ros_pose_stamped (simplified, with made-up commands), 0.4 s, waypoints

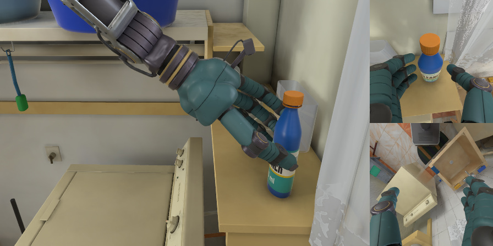R 639 105 233, 0 0 -100, 0 100 0, 202, tips 0 -119 232, 37 116 235, 0 116 235, -37 116 235. L 400 1008 123, 63 51 -58, 63 -78 0, 97, tips 0 64 232, 37 -61 234, 0 -61 234, -37 -61 234. Camera 659 515 425, -67 60 -44, 67 74 -1
right_pose: {position: {x: 0.6388, y: 0.1055, z: 0.2332}, orientation: {x: 0.001, y: 1.000, z: 0.000, w: 0.002}}
right_gripper: {position: 0.2017}
right_thumb: {thumb_x: 0.0000, thumb_y: -0.1190, thumb_z: 0.2321}
right_index: {index_x: 0.0368, index_y: 0.1163, index_z: 0.2347}
right_middle: {middle_x: 0.0000, middle_y: 0.1163, middle_z: 0.2347}
right_ring: {ring_x: -0.0368, ring_y: 0.1163, ring_z: 0.2347}
left_pose: {position: {x: 0.3997, y: 1.0078, z: 0.1229}, orientation: {x: -0.839, y: -0.297, z: -0.429, w: 0.154}}
left_gripper: {position: 0.0970}
left_thumb: {thumb_x: 0.0000, thumb_y: 0.0639, thumb_z: 0.2317}
left_index: {index_x: 0.0368, index_y: -0.0614, index_z: 0.2343}
left_middle: {middle_x: 0.0000, middle_y: -0.0614, middle_z: 0.2343}
left_ring: {ring_x: -0.0368, ring_y: -0.0614, ring_z: 0.2343}

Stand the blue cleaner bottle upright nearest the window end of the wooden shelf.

right_pose: {position: {x: 0.6399, y: 0.1063, z: 0.2325}, orientation: {x: 0.001, y: 1.000, z: 0.000, w: 0.001}}
left_pose: {position: {x: 0.4009, y: 1.0085, z: 0.1220}, orientation: {x: -0.839, y: -0.297, z: -0.429, w: 0.154}}
left_gripper: {position: 0.0692}
left_thumb: {thumb_x: 0.0000, thumb_y: 0.0494, thumb_z: 0.2317}
left_index: {index_x: 0.0369, index_y: -0.0465, index_z: 0.2344}
left_middle: {middle_x: 0.0000, middle_y: -0.0465, middle_z: 0.2344}
left_ring: {ring_x: -0.0369, ring_y: -0.0465, ring_z: 0.2344}
